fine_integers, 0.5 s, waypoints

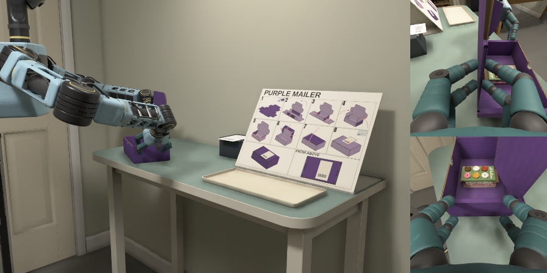R 461 -83 862, -6 83 -56, 100 7 0, 70, tips 19 -43 131, 19 43 131, -19 43 131, -19 -43 131. L 517 113 917, 6 -91 -41, -100 -7 0, 5, tips 19 15 129, 19 -7 129, -19 -8 128, -19 11 130. Base. Camera 266 -1377 1126, 29 94 -17, 96 -29 0
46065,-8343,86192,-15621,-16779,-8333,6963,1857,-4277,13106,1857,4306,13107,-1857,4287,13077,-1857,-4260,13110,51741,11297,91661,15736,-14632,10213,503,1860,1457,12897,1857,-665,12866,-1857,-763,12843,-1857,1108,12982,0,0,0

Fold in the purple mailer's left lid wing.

46083,-8352,85232,-15762,-16907,-8206,7437,1629,-4390,13167,1857,4541,13129,-1857,4328,13063,-1857,-4216,13089,51221,14594,91764,15735,-14637,10216,1717,1861,2374,12958,1857,-1838,12974,-1857,-1857,12921,-1857,2087,13016,7,19,-4
